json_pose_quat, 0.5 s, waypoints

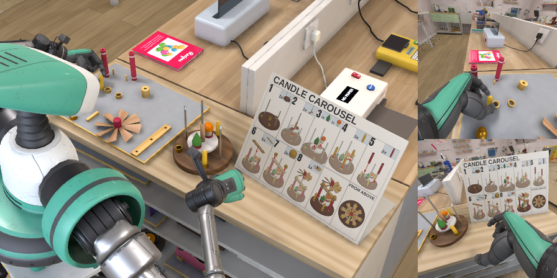R 423 -106 124, 18 65 -74, 97 -26 1, 51, tips 15 1 124, 15 92 126, 6 44 74, -10 40 66, -21 39 60. L 468 549 65, 26 -59 -76, -91 -41 0, 12, tips 15 -28 124, 15 -66 126, 6 -44 74, -10 -40 66, -22 -39 59. Base. Camera -289 -935 1277, 47 57 -68, 77 -64 -1
{"right": {"position": [0.423, -0.106, 0.124], "rotation": [0.215, -0.740, -0.569, -0.288], "gripper": 0.051, "thumb": [0.015, 0.001, 0.124], "index": [0.015, 0.092, 0.126], "middle": [0.006, 0.044, 0.074], "ring": [-0.010, 0.040, 0.066], "little": [-0.021, 0.039, 0.060]}, "left": {"position": [0.468, 0.549, 0.065], "rotation": [0.187, 0.790, -0.508, 0.287], "gripper": 0.012, "thumb": [0.015, -0.028, 0.124], "index": [0.015, -0.066, 0.126], "middle": [0.006, -0.044, 0.074], "ring": [-0.010, -0.040, 0.066], "little": [-0.022, -0.039, 0.059]}, "base": [0.000, 0.000, 0.000]}

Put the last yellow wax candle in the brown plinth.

{"right": {"middle": [0.007, 0.043, 0.074]}, "left": {"position": [0.467, 0.549, 0.062], "rotation": [0.186, 0.793, -0.505, 0.287], "gripper": 0.004, "thumb": [0.015, -0.034, 0.124], "index": [0.016, -0.059, 0.126], "middle": [0.006, -0.043, 0.074], "ring": [-0.010, -0.040, 0.065], "little": [-0.021, -0.039, 0.059]}}
